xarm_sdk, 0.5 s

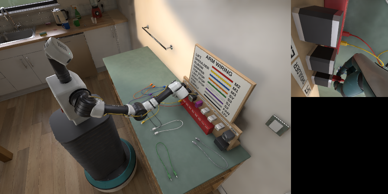R 708 -242 163, 67 74 -10, -15 0 -99, 4, tips 14 34 123, 15 61 127, 6 45 63, -10 43 56, -22 41 51. Base. Camera -30 -841 1039, 39 57 -72, 79 -61 -6
arm.set_servo_cartesian([707.9, -242.5, 163.3, -96.0, 6.3, -42.7])
arm.set_gripper_position(33)
arm.move_thumb(13.8, 34.4, 123.3)
arm.move_index(15.5, 61.4, 126.6)
arm.move_middle(6.3, 44.8, 63.0)
arm.move_ring(-10.5, 42.9, 56.1)
arm.move_little(-22.0, 41.4, 51.4)
base.move(0.0, 0.0, 0.0)

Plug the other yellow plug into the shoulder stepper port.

arm.set_servo_cartesian([707.6, -241.4, 164.7, -95.8, 6.2, -42.6])
arm.set_gripper_position(112)
arm.move_thumb(14.8, 27.4, 124.3)
arm.move_index(14.6, 66.7, 125.6)
arm.move_middle(6.3, 42.6, 70.2)
arm.move_ring(-10.0, 40.7, 61.8)
arm.move_little(-21.5, 39.9, 56.1)
base.move(-0.1, 0.0, 0.0)
